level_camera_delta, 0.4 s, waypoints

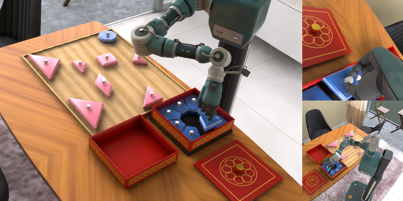R 321 1049 1170, 0 100 0, -26 0 -96, 3, tips 16 34 124, 16 59 124, 7 45 63, -10 43 55, -22 42 51. Base. Camera 1909, 6 65 76, 100 -9 0

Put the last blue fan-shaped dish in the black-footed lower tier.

R498505500501497501497t500506498i501495498m500500500r500500500l500500500 B500500500
